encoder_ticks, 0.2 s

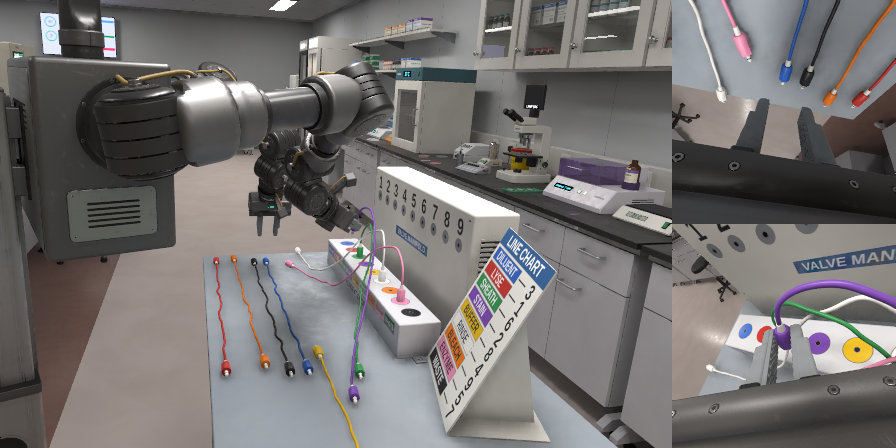R joints 99 -6 -126 92 -37 -52 0, 651 72 185, 84 28 -47, 16 -95 -27, 15. L joints 100 25 -127 98 -78 -11 -128, 554 339 110, 15 42 -90, -94 35 0, 32. Torso joints 813. Base. Camera -117 -952 519, 55 79 -25, 83 -56 5
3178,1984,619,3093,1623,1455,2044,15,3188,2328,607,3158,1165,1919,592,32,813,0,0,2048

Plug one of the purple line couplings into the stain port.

3158,1979,625,3069,1589,1439,1961,0,3187,2328,607,3158,1166,1918,592,32,814,0,0,2048
